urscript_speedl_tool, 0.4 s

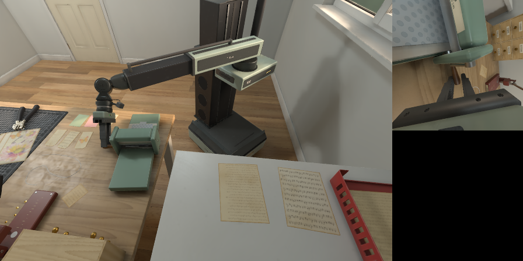R -410 623 493, 1 71 -71, 2 -71 -71, 22. Camera 1417, -1 74 68, 100 1 0

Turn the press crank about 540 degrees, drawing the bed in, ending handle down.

speedl(in_tool([0.001, -0.001, -0.087, -0.30, 0.00, 0.00]), a=5)
rq_move(204)
